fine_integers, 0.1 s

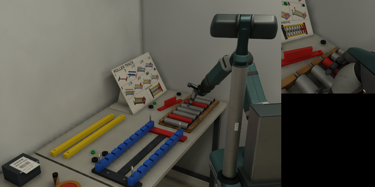R 672 177 75, 15 44 -89, 95 -31 0, 22, tips 15 21 124, 15 73 125, 6 43 75. Base. Camera -1103 579 955, 91 -6 -41, -7 -100 -2
67201,17727,7527,-22760,-16478,-5596,2244,1510,2073,12393,1536,7286,12497,620,4347,7460,0,0,0

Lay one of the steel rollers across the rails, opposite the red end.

69439,15068,6534,-23256,-15634,-6029,2272,1522,2038,12398,1529,7305,12499,616,4348,7472,-7,0,3
